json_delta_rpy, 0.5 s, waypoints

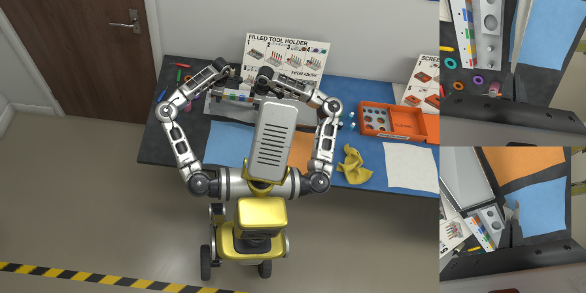R 448 -46 202, 0 -1 -100, -97 26 0, 2. L 494 128 202, 0 0 -100, -97 26 0, 2. Base. Camera -428 233 1387, 49 -7 -87, -4 -100 6

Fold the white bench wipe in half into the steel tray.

{"right": {"position": {"x": 0.1, "y": -0.3, "z": 0.0}, "grip": 0.00}, "left": {"position": {"x": -0.1, "y": 0.1, "z": 0.0}, "rotation": {"roll": 0.1, "pitch": -0.1, "yaw": -0.1}, "grip": 0.00}, "base": {"forward": 10.0, "left": -1.3, "turn_left": -12.8}}
